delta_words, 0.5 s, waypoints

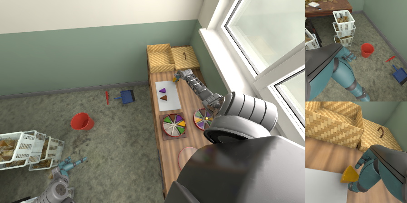R 234 866 661, -20 98 0, 18 3 98, 27, tips 15 18 125, 15 76 126, 6 43 74, -10 41 66. L -424 679 -33, 23 81 55, 96 -29 3, 96, tips 15 12 123, 21 -106 124, 4 -106 125, -13 -107 122. Base. Camera 909, 0 90 43, 100 0 0

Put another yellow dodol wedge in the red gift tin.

R down 8 tipaway 0 close 24t500506500i500491499m499500500r500500500 L right 0
